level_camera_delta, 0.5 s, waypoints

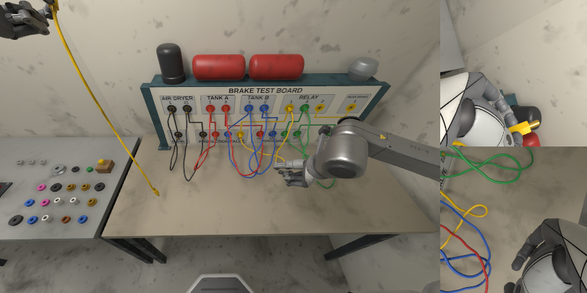R 196 481 334, -71 56 43, 62 78 0, 9, tips 17 33 122, 18 69 124, 7 47 80, -11 44 71. L -323 53 426, 75 9 65, 55 -65 -53, 1, tips 18 -38 122, 19 -62 123, 7 -48 68, -11 -47 60. Base. Head -1 47. Camera 703, 0 73 68, 100 0 0

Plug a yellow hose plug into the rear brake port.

R500500500500500500499t500500500i500500500m500500500r500500500 L500500500500500500499t503480492i504520488m500500500r500500500 B500500500
